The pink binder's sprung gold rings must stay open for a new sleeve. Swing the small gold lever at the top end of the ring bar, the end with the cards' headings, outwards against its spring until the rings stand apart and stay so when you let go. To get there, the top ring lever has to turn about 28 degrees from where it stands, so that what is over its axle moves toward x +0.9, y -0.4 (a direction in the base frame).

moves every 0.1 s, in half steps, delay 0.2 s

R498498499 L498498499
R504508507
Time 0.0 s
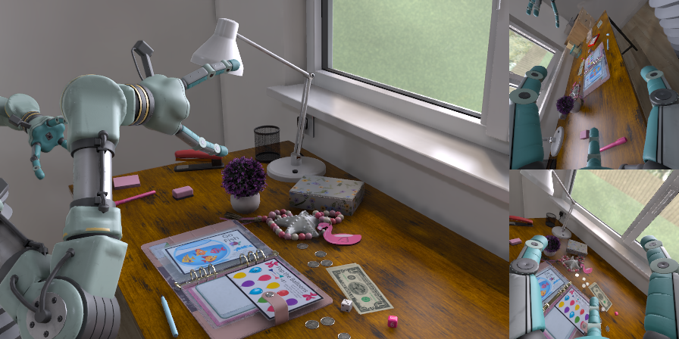C521 R474563486558523578579506439142t500418647i571541647m429541647e436603395 L382613575569527432428539442142t500582647i571459647m429459647e273588605

R515524519499502502500
R530548538498506506500
R545568553497508512500
R554582564495512515500
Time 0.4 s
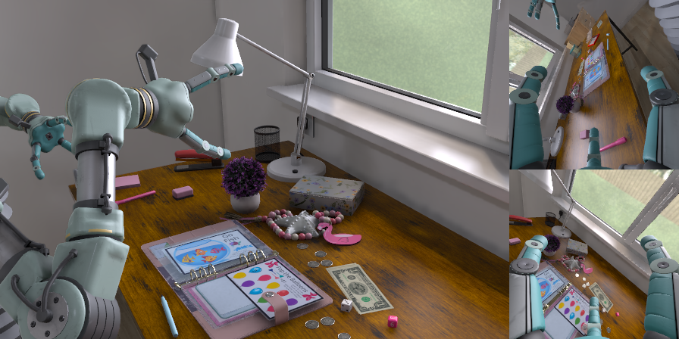C521 R476566488558524578579507439142t500418647i571541647m429541647e436603395 L382613575569527432428539442142t500582647i571459647m429459647e273588605

R557588567494516519500
R553582561492516521500
R543570552492516521500
R537558544494516519500e541420523
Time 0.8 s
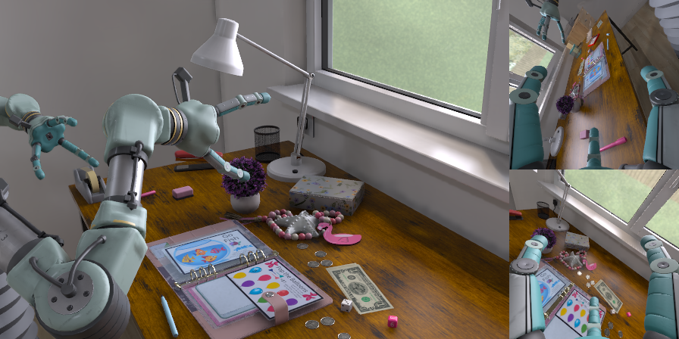C521 R486582500561532572573513433142t500418647i571541647m429541647e440600398 L383613575568527432428538442142t500582647i571459647m429459647e273588605

R533552537494516519500e538424526
R529546529495514517500e532454532
R526540524495514517500e526506545
R522540523495512517500e522542559
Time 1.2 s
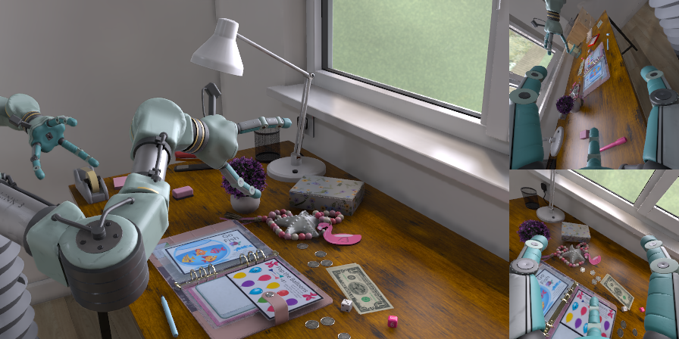C521 R493593508563543565564518425142t500418647i571541647m429541647e447588402 L383613575569527432428539442142t500582647i571459647m429459647e273588605

R523544528494514519500e523552571
R529556536491518524500e526550583
R535564544489522530500e529538594
R538568547488526532500e529522598
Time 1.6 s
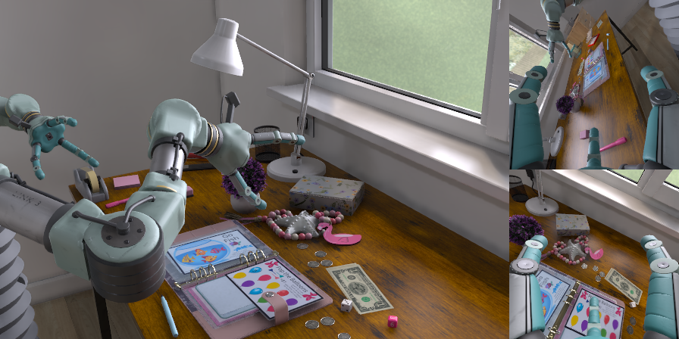C521 R498602512563552557555523419142t500418647i571541647m429541647e451591411 L383613575568527432428539442142t500582647i571459647m429459647e273588605

R538566542490526535500e526510595
R535564537490528535500e521506590
R530562532490526535500e519502591
R529562529488526534500e516496588
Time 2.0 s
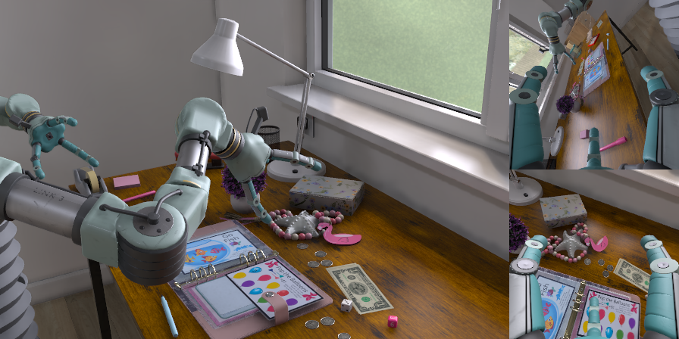C521 R506615520558568544536526411142t500418647i571541647m429541647e456596427 L383613575569527432428539442142t500582647i571459647m429459647e273588605

R528558527488526534500e515484584
R525554522489526530500e512482579
R518546516492522527500e509484567
R514536510494518521500e505488554
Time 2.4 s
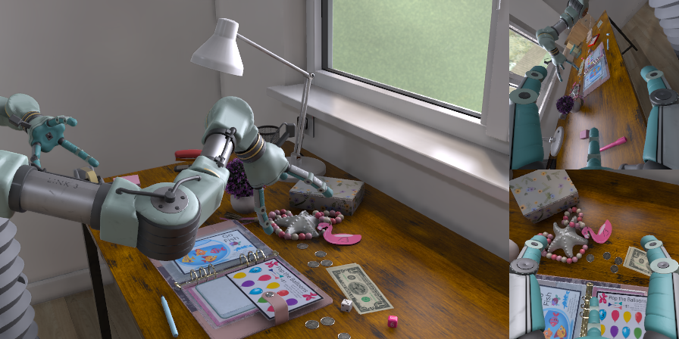C521 R511627525548583529516525404142t500418647i571541647m429541647e459595442 L383613575569527432428539442142t500582647i571459647m429459647e273588605

R509522505495512515500e503490540
R503510503
R500502500499502504500
hold
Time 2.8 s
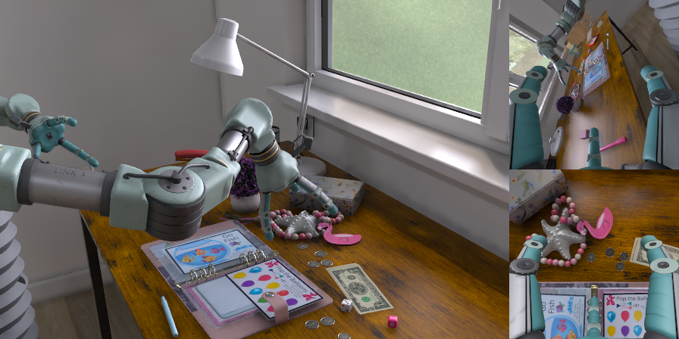C521 R514633527539590521502522402142t500418647i571541647m429541647e460592451 L383613575568527432428539442142t500582647i571459647m429459647e273588605

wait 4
R496494499
R494492498
hold
hold
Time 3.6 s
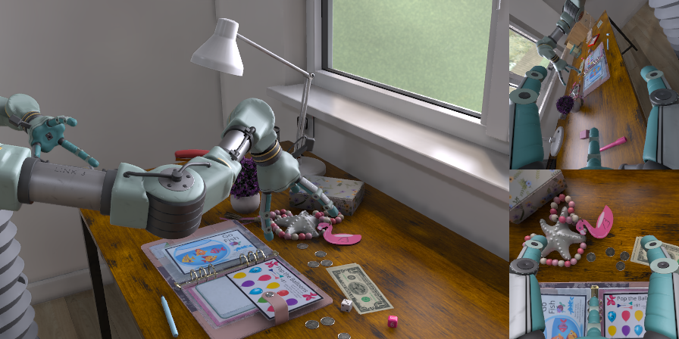C521 R514634527538590521502522402142t500418647i571541647m429541647e460592452 L382613575569527432428539442142t500582647i571459647m429459647e273588605

hold
R502506501
R508516502
R510524503e499504512
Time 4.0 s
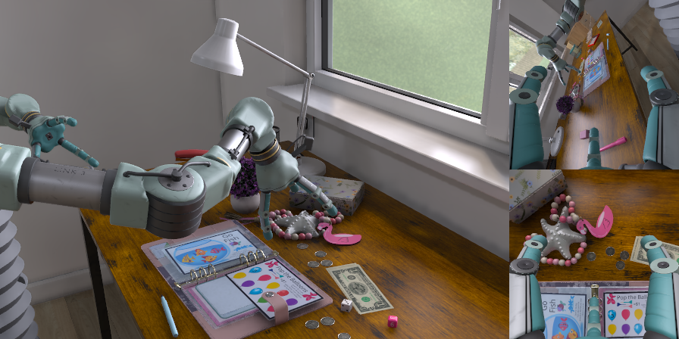C521 R514633527538590521502522402142t500418647i571541647m429541647e460591452 L382613575568527432428539442142t500582647i571459647m429459647e273588605

R510524503e500498513
R508522502e500498513
R506518502e497504510
R502516501e499502510
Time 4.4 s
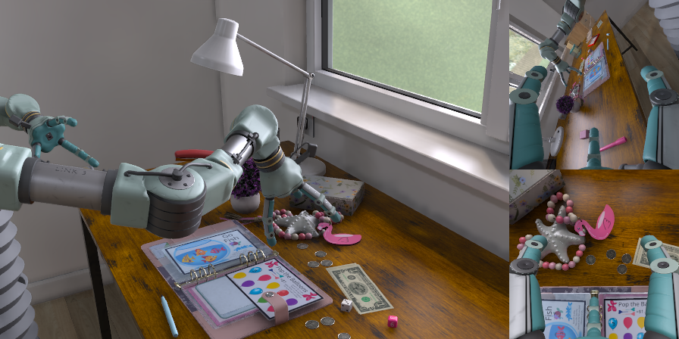C521 R515638528538590521502522402142t500418647i571541647m429541647e460592453 L383613575568527432428538442142t500582647i571459647m429459647e273588605

R502514501e500500508
R502512501
R500510500
R500510500
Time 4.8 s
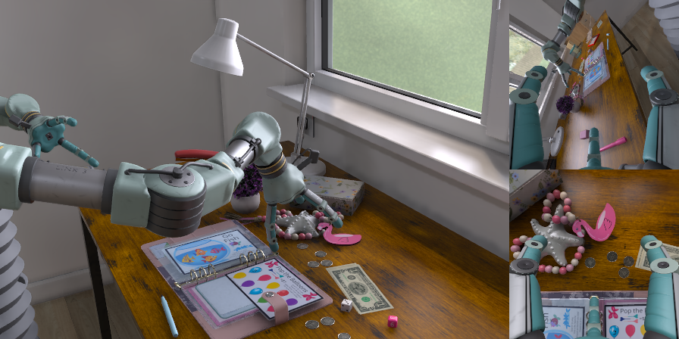C521 R517641528538590521502522402142t500418647i571541647m429541647e460592454 L382613575568527432428539442142t500582647i571459647m429459647e273588605

R500510500
R500514500
R500516500
R500516500
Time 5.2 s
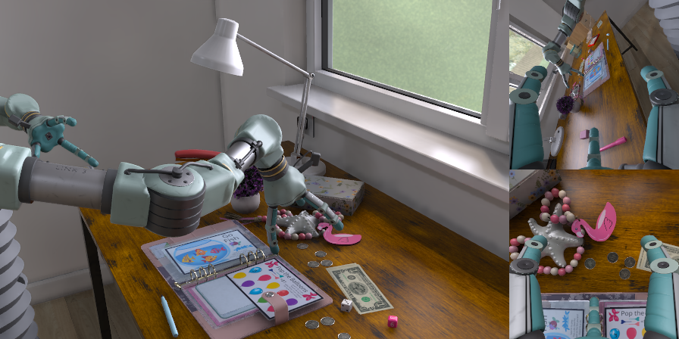C521 R517643528538590521502522402142t500418647i571541647m429541646e460592454 L382613575569527432428539442142t500582647i571459647m429459647e273588605

hold
hold
R500518500
R502522501m501499501
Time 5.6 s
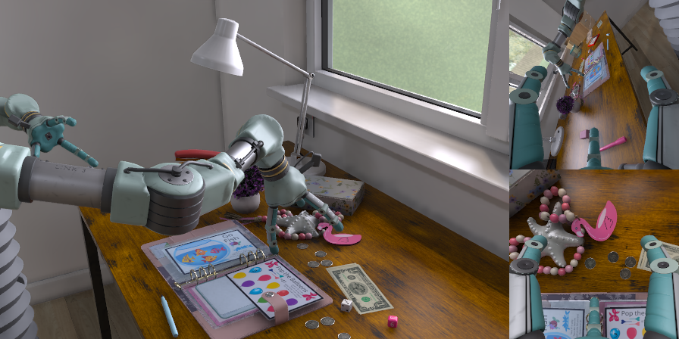C521 R517643529537591520501521402142t500418647i571541647m429542646e460592455 L382613575569527432428539442142t500582647i571459647m429459647e273588605

R502526501
R502526499
Rm501498501
hold
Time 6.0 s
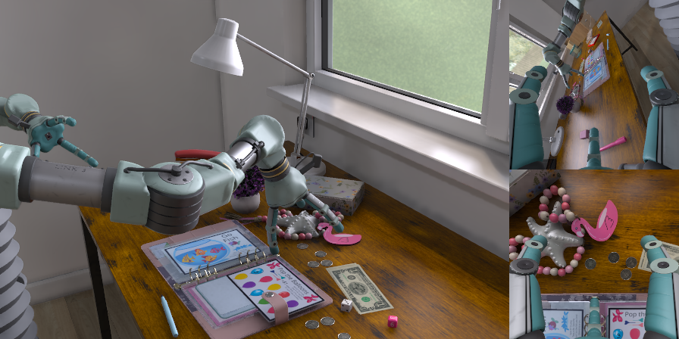C521 R517644529536591520501521402142t500418647i571541647m429542646e460592456 L382613575569527432428539442142t500582647i571459647m429459647e273588605

Rm500497501
hold
R502524499
Rm500497501
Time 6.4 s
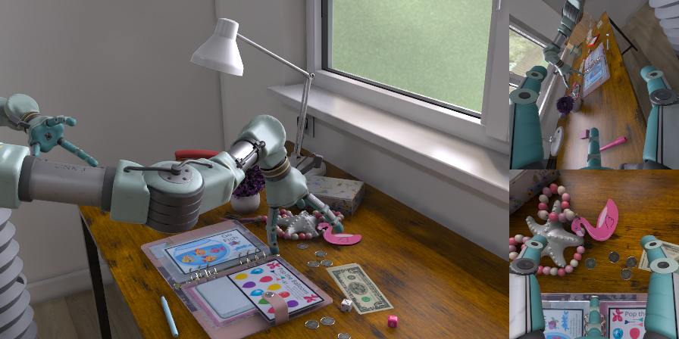C521 R517644529535592519501520402142t500418647i571541647m429542646e460592457 L382613575569527432428539442142t500582647i571459647m429459647e273588605

R501516498
R499510498
R497502497m500497501
R497496495
R497490495m500497501
R495480496
